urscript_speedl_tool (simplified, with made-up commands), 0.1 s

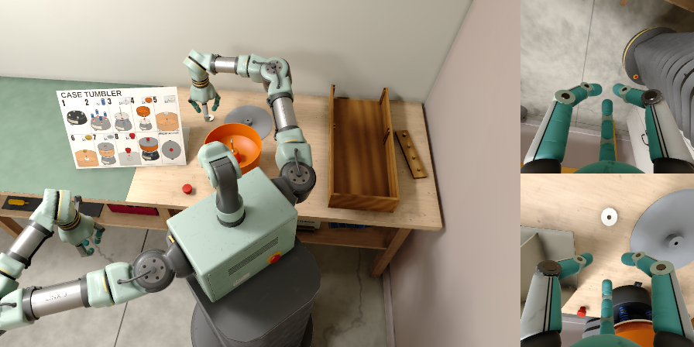R -226 1128 1044, 0 100 0, 93 0 -37, 49, tips 0 -33 147, 28 16 147, -28 16 147. L -529 1097 487, 0 100 0, 77 1 64, 20, tips 0 18 147, 15 -9 147, -15 -9 146. Base. Camera 1238, -1 83 56, 100 2 0

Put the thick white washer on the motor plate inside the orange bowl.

right: speedl(in_tool([0.119, -0.054, 0.132, 0.00, 0.00, 0.00]), a=5)
right: rq_move(167)
right: set_thumb([0.000, 0.000, 0.000])
right: set_index([0.000, 0.000, 0.000])
right: set_middle([0.000, 0.000, 0.000])
left: speedl(in_tool([0.000, 0.000, 0.000, 0.00, 0.00, 0.00]), a=5)
left: rq_move(220)
left: set_thumb([0.000, 0.000, 0.000])
left: set_index([0.000, 0.000, 0.000])
left: set_middle([0.000, 0.000, 0.000])
set_base([0.000, 0.000, 0.00])
